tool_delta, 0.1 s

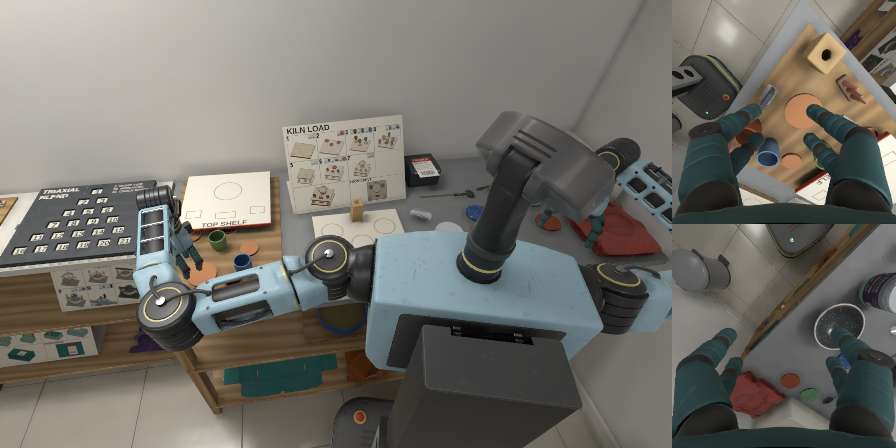R 598 667 645, 0 100 0, -80 0 60, 98, tips 19 -57 131, 19 57 131, -19 57 131, -19 -57 131. L -379 776 602, 2 100 0, -74 1 68, 46, tips 18 31 131, 19 -31 131, -19 -31 131, -19 31 131. Base. Camera 918, 1 72 70, 100 -2 0

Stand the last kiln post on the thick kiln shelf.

R500500500500500500501t500500500i500501500m500500500r500499500 L555542504499501486501t500500500i500500500m500501500r500500500 B500500500
